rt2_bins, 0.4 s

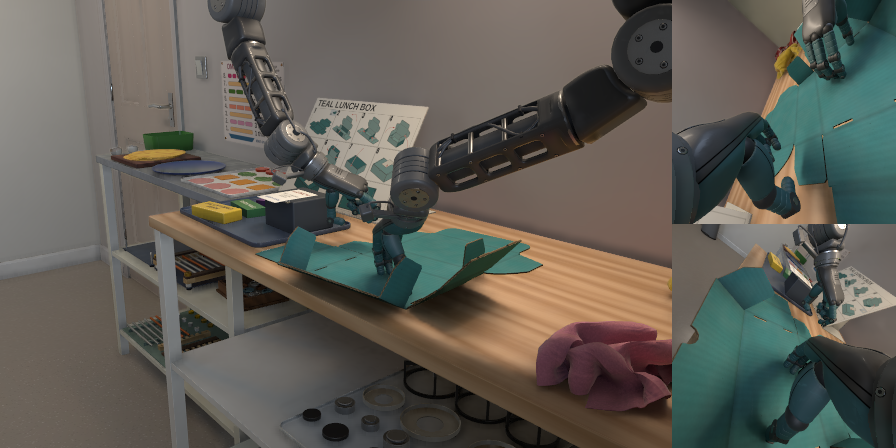R -36 -5 875, 12 -4 -99, 44 90 1, 84, tips 10 -4 123, 20 98 124, 4 93 125, -12 95 122. L 80 212 903, 34 1 -94, -48 86 -17, 28, tips 17 -17 107, 16 -77 108, 6 -43 74, -10 -40 66. Base. Camera -777 -700 1250, 64 72 -27, 75 -66 0

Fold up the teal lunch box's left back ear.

0 128 128 128 128 128 128 72 128 128 128 128 128 128 128 128 128 128 128 128 131 130 101 133 129 128 181 128 128 128 128 128 128 128 128 128 128 128 128 128 128 128
